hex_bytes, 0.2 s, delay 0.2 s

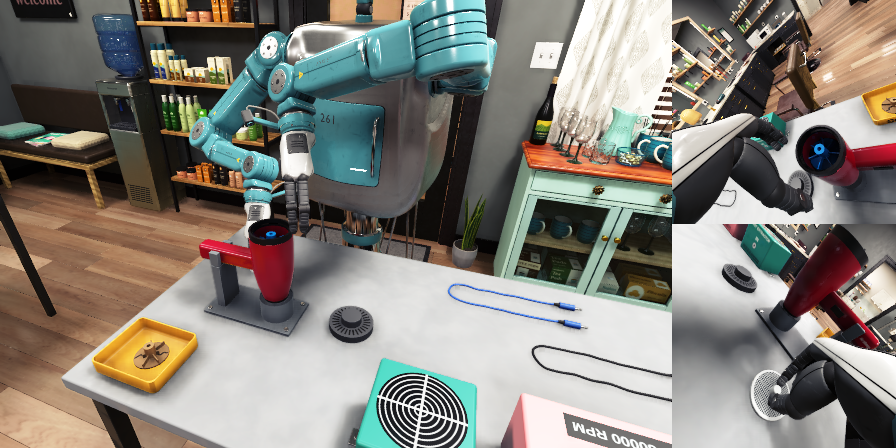R -167 497 716, 1 100 0, -7 0 -100, 6, tips 15 32 124, 16 62 125, 6 44 74. L -68 293 571, 0 100 0, -21 0 98, 77, tips 15 -1 125, 23 -93 126, 7 -93 126. Base. Camera 518, 1 48 88, 100 -1 0

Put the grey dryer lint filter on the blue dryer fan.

8028027E2800800800FA98017E68018018008038008008006B471A9B58028058590008008008008017EF7F5800800800800800800
